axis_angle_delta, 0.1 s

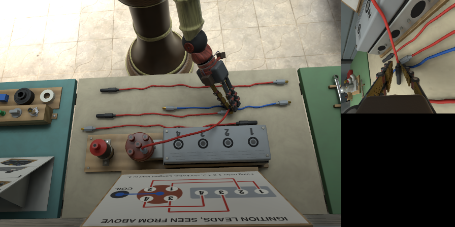R 786 129 34, 65 29 -70, -45 -59 -67, 33. Camera 1055 -133 882, -34 4 -94, 31 95 -7

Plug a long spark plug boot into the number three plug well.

position: 0.0 0.0 0.0; rotation: 0.91 -0.32 -0.26 0.1; gripper: 0.0
